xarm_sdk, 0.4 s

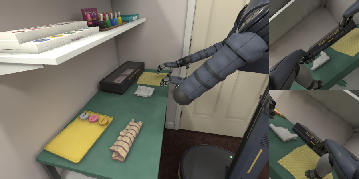R 543 -250 524, 49 29 -82, 71 43 57, 70, tips 15 4 124, 21 89 126, 4 89 125, -12 90 122, -28 92 108. L 435 -52 523, 57 6 -82, -82 -9 -57, 70, tips 15 -4 124, 21 -89 126, 4 -89 125, -13 -90 122, -28 -92 108. Base. Camera 173 799 1021, 46 -74 -50, -86 -50 -6
right.set_servo_cartesian([543.5, -249.5, 523.6, 145.5, 0.0, 121.1])
right.set_gripper_position(619)
right.move_thumb(14.8, 4.1, 124.4)
right.move_index(21.0, 88.9, 125.6)
right.move_middle(3.9, 89.2, 125.3)
right.move_ring(-12.2, 89.5, 122.0)
right.move_little(-28.0, 91.5, 108.4)
left.set_servo_cartesian([435.1, -51.5, 523.5, -145.1, -0.1, -84.0])
left.set_gripper_position(622)
left.move_thumb(14.9, -4.1, 124.4)
left.move_index(21.1, -89.2, 125.5)
left.move_middle(3.7, -89.4, 125.2)
left.move_ring(-12.7, -90.0, 122.0)
left.move_little(-27.8, -91.6, 108.4)
base.move(0.0, 0.0, 0.0)

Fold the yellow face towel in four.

right.set_servo_cartesian([543.1, -252.0, 523.6, 145.3, -0.1, 121.1])
right.set_gripper_position(617)
right.move_thumb(14.8, 4.2, 124.4)
right.move_index(21.0, 89.7, 125.5)
right.move_middle(3.9, 89.0, 125.2)
right.move_ring(-12.1, 89.7, 122.0)
right.move_little(-27.8, 91.0, 108.6)
left.set_servo_cartesian([434.5, -54.1, 523.4, -145.0, 0.0, -83.9])
left.set_gripper_position(620)
left.move_index(21.1, -88.8, 125.3)
left.move_ring(-12.7, -90.1, 122.0)
left.move_little(-28.0, -91.3, 108.2)
base.move(-0.1, 0.0, -9.2)
